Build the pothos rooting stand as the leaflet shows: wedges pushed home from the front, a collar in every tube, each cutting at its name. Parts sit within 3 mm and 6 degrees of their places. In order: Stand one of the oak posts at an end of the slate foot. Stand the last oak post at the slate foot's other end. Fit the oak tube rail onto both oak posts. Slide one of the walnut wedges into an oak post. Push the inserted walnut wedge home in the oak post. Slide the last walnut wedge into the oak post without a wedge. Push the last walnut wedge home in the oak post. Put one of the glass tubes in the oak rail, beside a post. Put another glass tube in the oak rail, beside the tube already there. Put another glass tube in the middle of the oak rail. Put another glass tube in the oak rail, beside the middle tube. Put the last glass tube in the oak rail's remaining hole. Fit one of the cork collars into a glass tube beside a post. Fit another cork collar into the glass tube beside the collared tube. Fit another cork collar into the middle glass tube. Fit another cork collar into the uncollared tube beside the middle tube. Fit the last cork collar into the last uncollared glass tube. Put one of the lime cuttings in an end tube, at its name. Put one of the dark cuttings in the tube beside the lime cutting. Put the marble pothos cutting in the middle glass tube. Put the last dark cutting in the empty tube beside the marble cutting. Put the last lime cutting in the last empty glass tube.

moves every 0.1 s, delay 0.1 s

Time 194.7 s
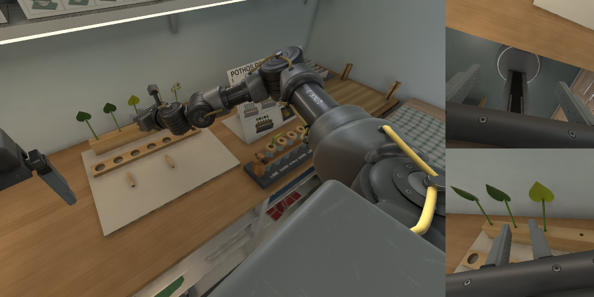C546 R416614400420530552555499584026e530564369 L433570281500600500576500565110e403477227 E460546

R461515511501500501500
R476509510501500501500
R490504506
hold
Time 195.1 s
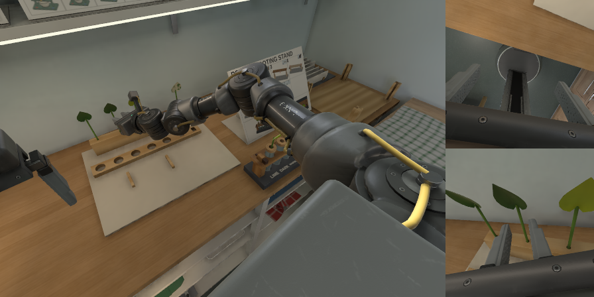C546 R404619403420529553555499584026e518569365 L434570281500600500576500565110e403477227 E460546

hold
hold
hold
hold
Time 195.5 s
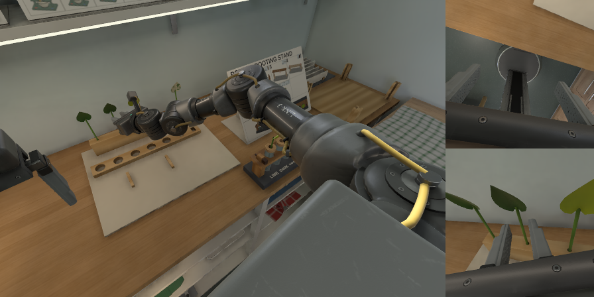C546 R404618403420528553555499584026e517569365 L433570281500600500576500565110e403477227 E460546

R494502505
R487504509
R483506511
R484506510
